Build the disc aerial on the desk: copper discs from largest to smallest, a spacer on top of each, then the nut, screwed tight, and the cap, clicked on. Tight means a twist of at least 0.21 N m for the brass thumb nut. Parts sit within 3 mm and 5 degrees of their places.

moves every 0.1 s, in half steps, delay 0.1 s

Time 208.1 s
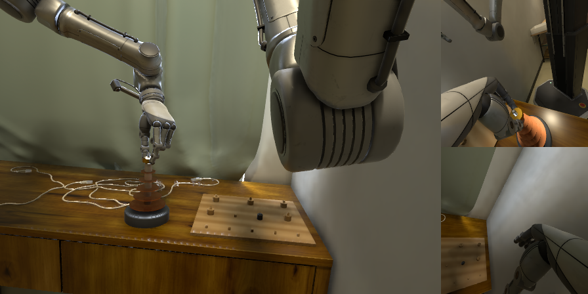C511 R548487395500600500569500573104t509490633i525612635m507613635r489613631e529501319 L461538418488598487433502574011t516468634i516431635m507452568r489454560e379446428

Lt503463484
Lt502463484
L500498496502502500500t502463484
L500498496502508500500t502463484
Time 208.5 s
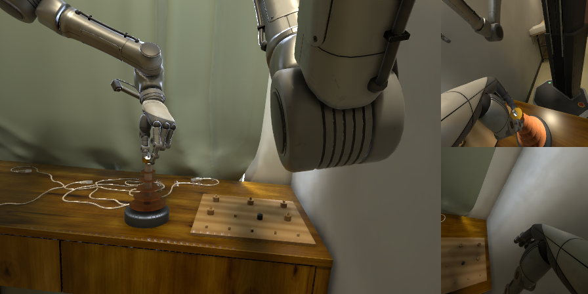C511 R548487395500600500569500573104t509490633i525612635m507613635r489613631e529501319 L461538418488599487433502575011t515468634i516431635m507452568r489454560e379446428

L500498496500516502500t502463484
L502498496500520502500t502463484
L502498496500518500500t502463484
L500498496500512500500t502463484
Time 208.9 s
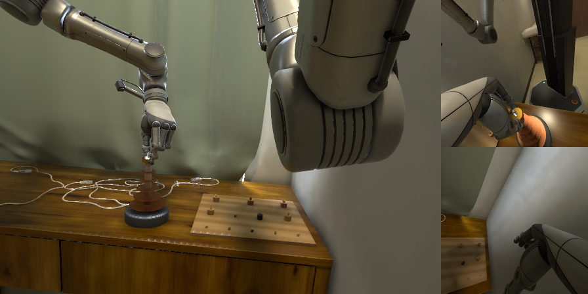C511 R548487395500600500569500573104t509490633i525612635m507613635r489613631e529501319 L461538418486598489443501582011t515468634i516431635m507452568r489454560e382447429

Lt502463484
Lt502463484
Lt502463484
L500498498500502500500t502463484
L500498498500508500500t502463484
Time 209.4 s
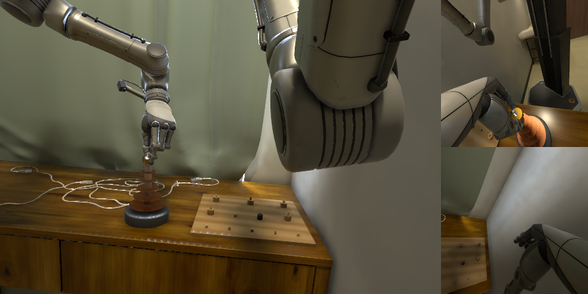C511 R548487395500600500569500573104t509490633i525612635m507613635r489613631e529501319 L461538418486598489444501583011t516468634i516431635m507452568r489454560e383448430

L500498496500516500500t501463484
L500498496500520500500t501463484
L500498496500518500500t501463484
L500498496502512500500t501463484
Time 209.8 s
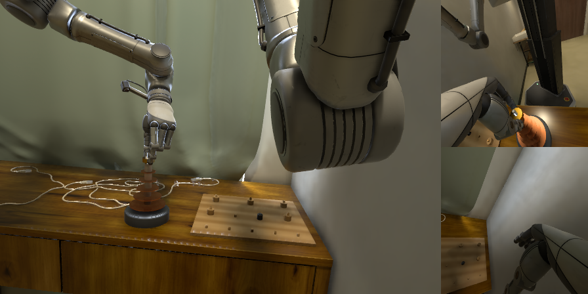C511 R548487395500600500569500573104t509490633i525612635m507613635r489613631e529501319 L461538418485598491455502589011t516468634i516431635m507452568r489454560e385449430

Lt501463484
Lt501463484
Lt501463484
L500498498500502500500t501463484
L500498498500510500500t501463484
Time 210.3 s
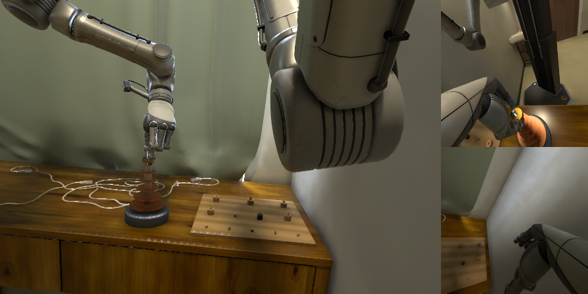C511 R548487395500600500569500573104t509490633i525612635m507613635r489613631e529501319 L461538418485599491456501590011t516468634i516431635m507452568r489454560e386449431

L500498496500516500500t501463484e521502508
L502498496500520500500t500464484i507536483
L500498496500520500500t500463484
L500498498t500463484
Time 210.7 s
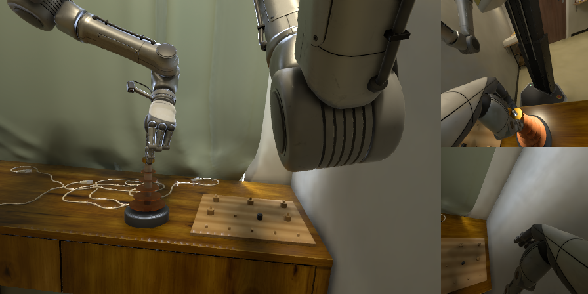C511 R548487395500600500569500573104t509490633i525612635m507613635r489613631e529501319 L461538418484599493468502595011t515468634i516431635m507452568r489454560e389449432

Lt500463484
Lt500464484
Lt500463484
L500498498500504502500t500464484
L500498496500510502500t500464484
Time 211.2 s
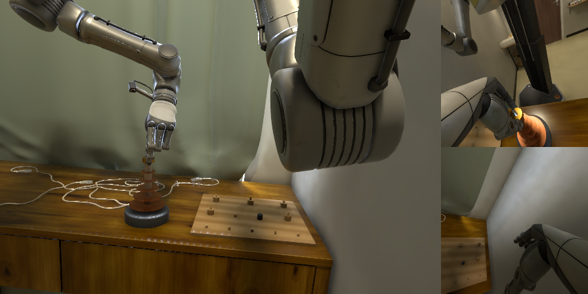C511 R548487395500600500569500573104t509490633i525612635m507613635r489613631e529501319 L461538418484598493469502595011t516468634i516431635m507452568r489454560e390450432

L500498496500516500500t500464484i507536482
L500498496500520500500t500464484
L500498496502520500500t500464484
Lt500464484
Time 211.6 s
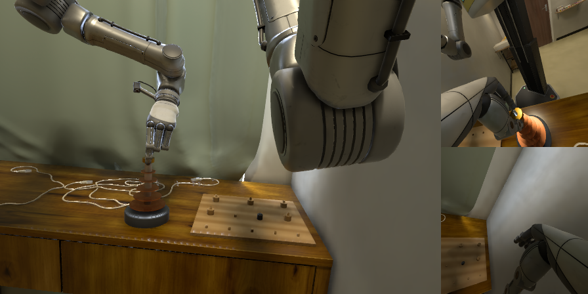C511 R548487395500600500569500573104t509490633i525612635m507613635r489613631e529501319 L461538418483598495481501598011t516468634i516431635m507452568r489454560e392451433

L500498496500504500500t499464484
Lt499464484
L500498498t499464484
L500498498500504500500t499464484
L500498496500510500500t499464484
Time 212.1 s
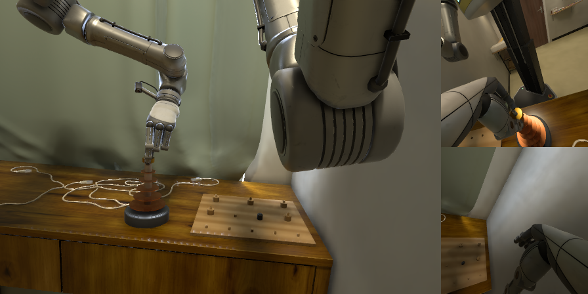C511 R548487395500600500569500573104t509490633i525612635m507613635r489613631e529501319 L461538418483598495483502598011t516468634i516431635m507452568r489454560e393451433

L500498496500516500500t499464484
L500498496500520500500t499464484
L500498496502518500500t499464484
L500498496502512500500t499464484
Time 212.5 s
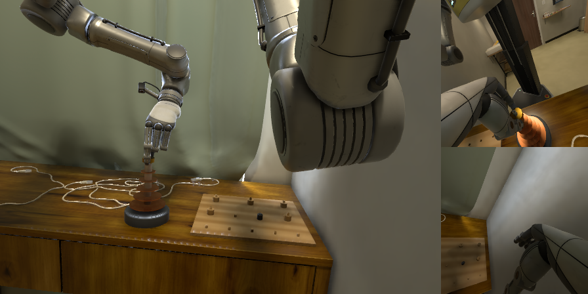C511 R548487395500600500569500573104t509490633i525612635m507613635r489613631e529501319 L461538418483598497493502600011t516468634i516431635m507452568r489454560e395452433

Lt499464484
Lt499464484
Lt498464484
L500498498500504500500t498464484
L500498498500510500500t498464484
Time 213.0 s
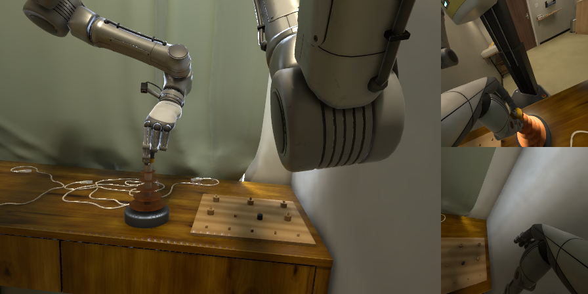C511 R548487395500600500569500573104t509490633i525612635m507613635r489613631e529501319 L461538418483598498497501600011t516468634i516431635m507452568r489454560e396452434

L500498496500516502500t498464484
L500500496500520502500t498464484
L500500498500520500500t498464484
L500498498t498464484
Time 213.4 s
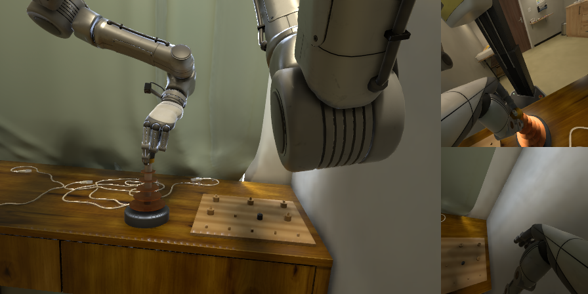C511 R548487395500600500569500573104t509490633i525612635m507613635r489613631e529501319 L461539418482598500507502600011t516468634i516431635m507452568r489454560e399453434

Lt498464484
Lt498464484
Lt498464484
L500498498502504500500t497464484
L500498496502514500500t497464484
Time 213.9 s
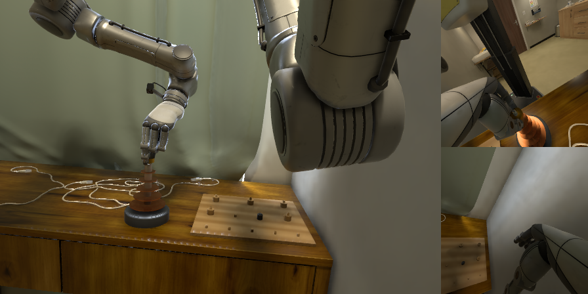C511 R548487395500600500569500573104t509490633i525612635m507613635r489613631e529501319 L461539418482598500510502599011t516468634i516431635m507452568r489454560e399453434

L500498496500524500500t497464484
L500498496500528500500t497464484i507537482
L500498496500526500500t497464484
L500498496500516500500t497464484
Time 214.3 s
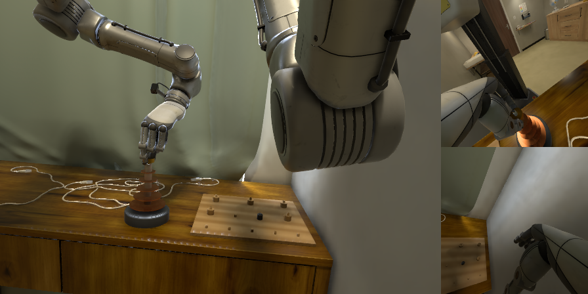C511 R548487395500600500569500573104t509490633i525612635m507613635r489613631e529501319 L461538418483598503525501597011t516468634i516431635m507452568r489454560e402454435

Lt497464484
Lt497464484
Lt497464484
Lt497472490i505529488
Lt498490497i502510497
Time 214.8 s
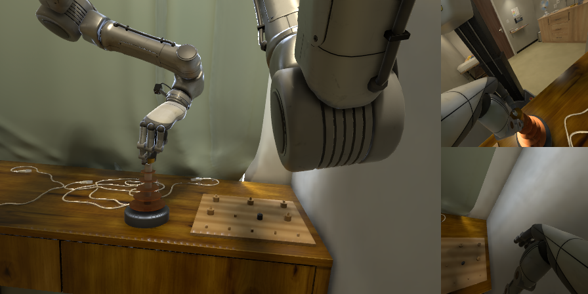C511 R548487395500600500569500573104t509490633i525612635m507613635r489613631e529501319 L461538418483598503529502596011t515468634i518430635m507452568r489454560e402454435

Lt500501500i499500500
Li498499500
Li499500500
Lt500500499i499500500
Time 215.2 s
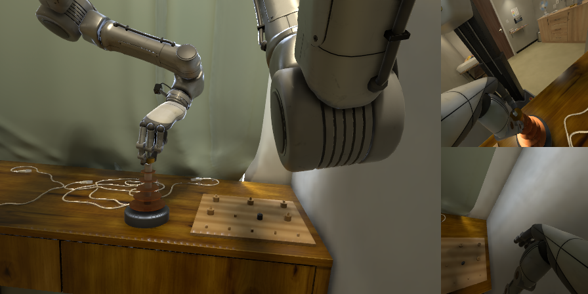C511 R548487395500600500569500573104t509490633i525612635m507613635r489613631e529501319 L461538418483598504529502596015t515471634i517428635m507452568r489454560e403454435

Lt500502500i499498500
Lt499506500i499494500m500501504r500501503
Lt499506500i500493500m500501507r500501506
Lt499503500i500496500m500502508r500501507
L500496498t500498500i500503500m500500509r500502508
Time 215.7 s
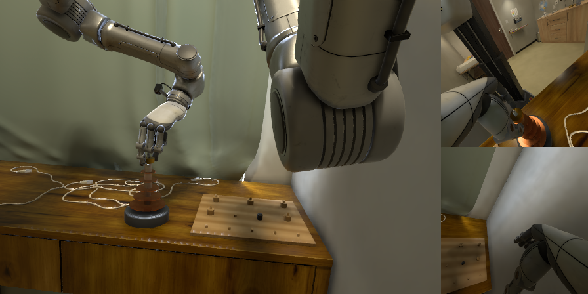C511 R548487395500600500569500573104t509490633i525612635m507613635r489613631e529501319 L461539417483598504530502595023t514477634i516422635m507453575r489455566e403454435

L500480498t501495500i500505500
L502460500i500505500
L514448505500496500500t500496500i500504500r500500501
L531450507500488500500t500501500i500501500
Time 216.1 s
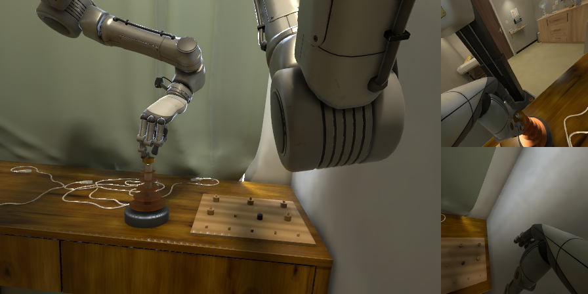C511 R548487395500600500569500573104t509490633i525612635m507613635r489613631e529501319 L462532418483599504529501596015t515472634i516427635m507453580r489457571e402450436

L547468508500478502500t500492499i501510498m499500498r500500499
L559488509500468502500t500501501i500501500m499500500r500500501
L567498508500464500500t500499500i500502500r500500501e535508505
L569500508500462498500t500502501i500496501m500500501r500500501
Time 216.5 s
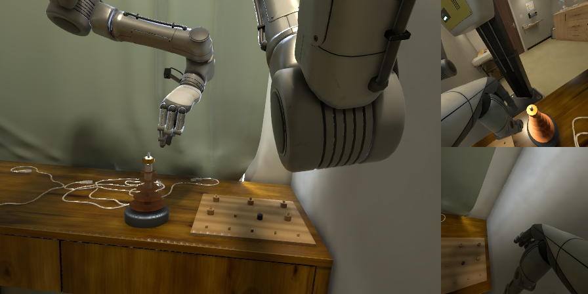C511 R548487395500600500569500573104t509490633i525612635m507613635r489613631e529501319 L474528421482598500507501600012t515470634i517431635m506453580r489457572e408450437

L571504506500464498500i500498500
L575508507500464498500
L571514508500462498500
L565520506502462498500
